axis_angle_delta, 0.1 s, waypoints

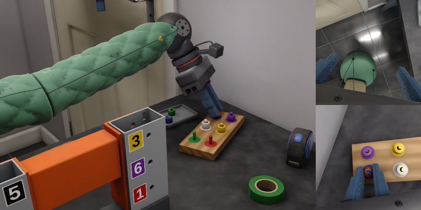R 895 -247 38, 44 -23 -87, -47 -88 0, 17. L 642 0 254, 0 0 -100, 0 -100 0, 110. Camera 706 -1126 507, 5 89 -45, 100 -8 -4

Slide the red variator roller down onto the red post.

right position: 0.1 0.0 0.9; rotation: 0.31 -0.95 0.11 0.4; gripper: 0.0
left position: 0.0 0.1 0.0; rotation: -0.78 -0.62 0.12 0.1
